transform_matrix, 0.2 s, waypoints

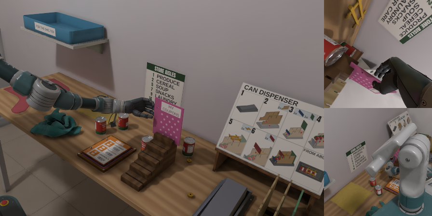R 678 -550 213, 20 -98 0, 98 20 2, 15, tips 15 31 124, 21 61 126, 4 61 125, -13 61 121, -28 63 109. Base. Camera -95 -1371 861, 63 62 -47, 74 -67 10
matrix: 0.022 0.981 0.195 0.678 0.003 0.195 -0.981 -0.550 -1.000 0.022 0.002 0.213; gripper: 0.015; thumb: 0.015 0.031 0.124; index: 0.021 0.061 0.126; middle: 0.004 0.061 0.125; ring: -0.013 0.061 0.121; little: -0.028 0.063 0.109
base: 0.000 0.000 0.000

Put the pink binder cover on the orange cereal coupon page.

matrix: 0.022 0.980 0.197 0.681 0.004 0.197 -0.980 -0.561 -1.000 0.023 0.000 0.213; gripper: 0.008; thumb: 0.015 0.033 0.124; index: 0.021 0.055 0.126; middle: 0.004 0.056 0.125; ring: -0.013 0.056 0.121; little: -0.027 0.058 0.109
